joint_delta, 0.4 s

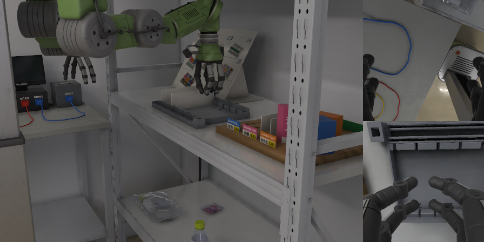R joints -24 2 77 25 48 -132 -18, 526 -5 96, 1 -1 -100, -1 100 -1, 14, tips 18 -15 147, 18 15 146, -18 15 147, -18 -15 146. L joints 65 -33 87 58 58 -146 102, 238 525 81, 0 0 -100, 32 -95 0, 126, tips 18 74 147, 18 -74 147, -18 -74 147, -18 74 147. Torso joints 823. Base. Camera -166 -1137 359, 45 85 -27, 89 -46 -1

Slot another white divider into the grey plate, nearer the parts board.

R612471512535518462412501i500500500m500500500r500500500 L500495515490498502498500 T497 B500500500
